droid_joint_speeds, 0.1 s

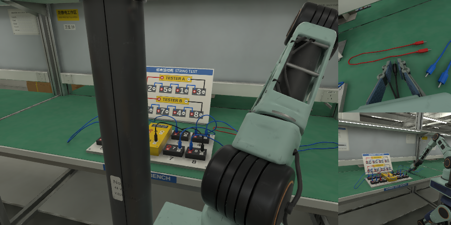R joints 21 48 24 111 18 -28 148, 700 -17 875, 77 -1 -64, -1 -100 1, 21. Torso joints 351. Base. Camera -262 10 1357, 86 35 -37, 37 -93 -1

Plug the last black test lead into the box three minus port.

[0.04, 0.00, 0.03, 0.10, -0.05, -0.09, 0.03, 0.85, 0.000, 0.000, 0.000, 0.00]
